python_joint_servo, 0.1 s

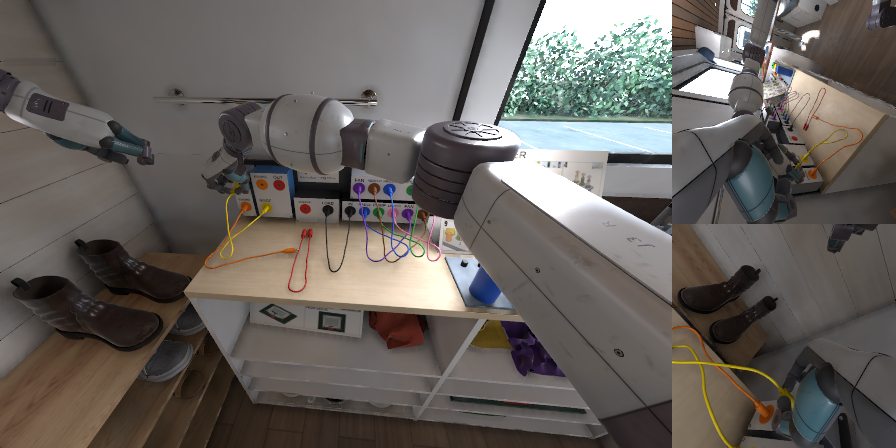R joints 130 0 -91 64 86 -48 -28, 886 310 133, 43 -4 -90, 7 100 -1, 1, tips 27 43 133, 27 72 135, 9 56 77. L joints 137 79 -83 98 124 -64 -90, 745 437 281, 64 -5 -76, 8 100 0, 13, tips 24 -35 133, 26 -82 135, 9 -54 93. Torso joints 289. Base. Head 0 35. Camera 263 0 455, 81 0 -58, 0 -100 0
right.servo_j([2.268, 0.005, -1.580, 1.118, 1.508, -0.845, -0.494])
right.gripper.move(0.001)
right.move_thumb(0.027, 0.043, 0.133)
right.move_index(0.027, 0.072, 0.135)
right.move_middle(0.009, 0.056, 0.077)
left.servo_j([2.393, 1.372, -1.442, 1.711, 2.165, -1.118, -1.578])
left.gripper.move(0.013)
left.move_thumb(0.024, -0.035, 0.133)
left.move_index(0.026, -0.082, 0.135)
left.move_middle(0.009, -0.054, 0.093)
torso.move(0.289)
base.move(0.000, 0.000, 0.000)
head.move(-0.002, 0.619)

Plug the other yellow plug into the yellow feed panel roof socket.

right.gripper.move(0.000)
right.move_thumb(0.028, 0.051, 0.130)
right.move_index(0.028, 0.065, 0.131)
right.move_middle(0.009, 0.056, 0.078)
left.move_thumb(0.025, -0.035, 0.133)
left.move_middle(0.009, -0.054, 0.092)
